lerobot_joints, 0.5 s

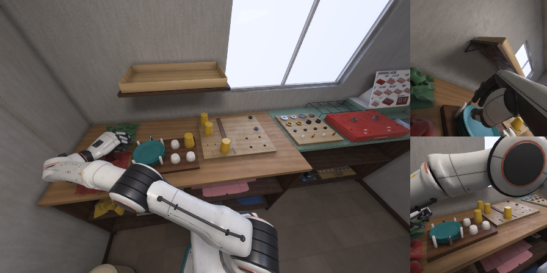R joints -64 61 51 145 -110 -31, 606 528 1003, 49 -32 -81, 67 -45 59, 14, tips 21 49 177, 34 84 178, 9 84 178, -14 57 94, -30 55 85. Torso joints 521. Base. Head -8 45. Camera 22 148 1590, 70 -10 -70, -14 -99 0
{"j1.pos": -63.9, "j2.pos": 60.6, "j3.pos": 50.5, "j4.pos": 144.5, "j5.pos": -110.4, "j6.pos": -31.3, "grip.pos": 10, "thumb_x.pos": 21.3, "thumb_y.pos": 48.7, "thumb_z.pos": 177.0, "index_x.pos": 33.8, "index_y.pos": 83.5, "index_z.pos": 178.2, "middle_x.pos": 8.5, "middle_y.pos": 84.0, "middle_z.pos": 177.6, "ring_x.pos": -13.8, "ring_y.pos": 57.1, "ring_z.pos": 93.8, "little_x.pos": -30.4, "little_y.pos": 55.1, "little_z.pos": 84.7, "t1.pos": 520.7, "forward.pos": 0.0, "left.pos": 0.0, "turn_left.pos": 0.0, "pan.pos": -8.1, "tilt.pos": 44.7}

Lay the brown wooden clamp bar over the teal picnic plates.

{"j1.pos": -63.9, "j2.pos": 60.7, "j3.pos": 50.5, "j4.pos": 144.4, "j5.pos": -110.5, "j6.pos": -31.2, "grip.pos": 56, "thumb_x.pos": 20.9, "thumb_y.pos": -9.0, "thumb_z.pos": 177.7, "index_x.pos": 24.8, "index_y.pos": 142.0, "index_z.pos": 178.9, "middle_x.pos": 8.2, "middle_y.pos": 60.1, "middle_z.pos": 119.6, "ring_x.pos": -13.9, "ring_y.pos": 57.1, "ring_z.pos": 93.1, "little_x.pos": -30.2, "little_y.pos": 55.1, "little_z.pos": 84.7, "t1.pos": 520.7, "forward.pos": -0.1, "left.pos": -0.1, "turn_left.pos": 0.0, "pan.pos": -8.1, "tilt.pos": 44.7}
